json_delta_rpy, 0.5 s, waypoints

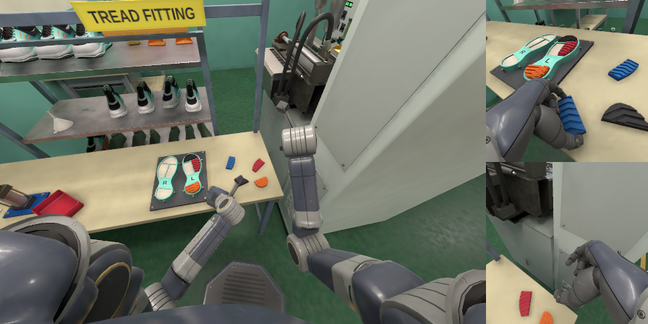R 539 -114 1074, 41 28 -86, 55 -83 -1, 32, tips 15 14 124, 15 80 126, 6 43 74, -10 40 66, -22 39 59. L 433 137 834, 42 -16 -89, -36 -93 0, 51, tips 15 -2 124, 15 -92 125, 6 -44 73, -10 -40 65, -21 -39 59. Base. Camera 107 9 1505, 61 7 -79, 12 -99 0

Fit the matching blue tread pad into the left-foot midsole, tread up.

{"right": {"position": {"x": 0.0, "y": 0.1, "z": -0.1}, "thumb": {"thumb_x": 0.1, "thumb_y": -0.1, "thumb_z": 0.0}, "index": {"index_x": 0.0, "index_y": 0.2, "index_z": 0.0}, "middle": {"middle_x": 0.0, "middle_y": 0.0, "middle_z": 0.1}, "ring": {"ring_x": 0.0, "ring_y": 0.0, "ring_z": 0.1}, "little": {"little_x": 0.3, "little_y": 0.0, "little_z": -0.3}}, "left": {"position": {"x": 2.3, "y": 4.4, "z": 33.2}, "rotation": {"roll": 0.5, "pitch": 0.1, "yaw": -1.5}, "grip": 0.49, "thumb": {"thumb_x": 0.0, "thumb_y": -2.5, "thumb_z": 0.1}, "index": {"index_x": 0.1, "index_y": 3.2, "index_z": 0.3}, "ring": {"ring_x": -0.1, "ring_y": -0.1, "ring_z": -0.1}, "little": {"little_x": 0.5, "little_y": 0.0, "little_z": -0.1}}}
